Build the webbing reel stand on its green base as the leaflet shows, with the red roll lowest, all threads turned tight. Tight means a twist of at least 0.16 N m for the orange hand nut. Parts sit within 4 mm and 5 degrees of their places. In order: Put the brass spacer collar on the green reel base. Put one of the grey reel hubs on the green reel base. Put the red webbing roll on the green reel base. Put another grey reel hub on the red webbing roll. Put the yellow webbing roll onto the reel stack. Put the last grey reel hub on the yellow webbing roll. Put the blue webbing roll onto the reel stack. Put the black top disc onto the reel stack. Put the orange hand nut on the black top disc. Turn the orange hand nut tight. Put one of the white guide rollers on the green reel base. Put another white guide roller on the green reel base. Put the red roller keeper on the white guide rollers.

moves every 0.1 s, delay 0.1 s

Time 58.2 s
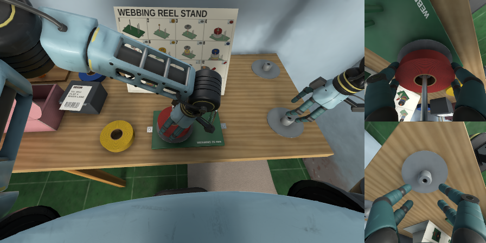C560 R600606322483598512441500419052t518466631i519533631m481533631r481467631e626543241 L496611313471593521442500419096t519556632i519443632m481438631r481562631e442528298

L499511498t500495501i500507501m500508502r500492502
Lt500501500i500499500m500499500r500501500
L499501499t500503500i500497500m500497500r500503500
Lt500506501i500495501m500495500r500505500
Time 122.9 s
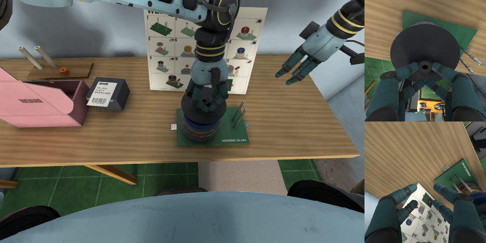C560 R580578335486598511435500424031t519477631i519523631m481523631r481476631e622553267 L517585313506597476597499522021t518518631i519481631m481492628r481508628e452508286

L499507498
L499506499
L499506499
L499506499
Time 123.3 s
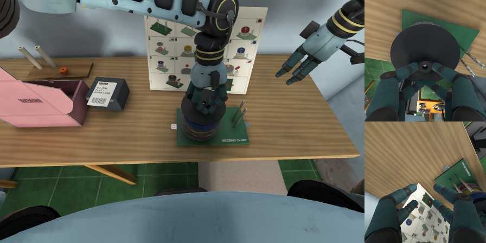C560 R580578335486598511435500424031t519477631i519523631m481523631r481476631e622553267 L518588312506597476597499523021t518518631i519481631m481492628r481508628e452509287

L499507499
L499507499
L499507499
L499506499
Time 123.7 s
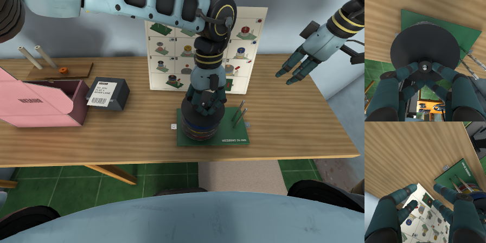C560 R580578335486598511435500424031t519477631i519523631m481523631r481476631e622553267 L517590312506597476597500523021t518518631i519481631m481492628r481508628e452510288

L499505499t500496499i500506498
Lt500499500i500499500
Lt500502500i500498500m500498500r500502500
Lt500504500i500496500m500495500r500505500
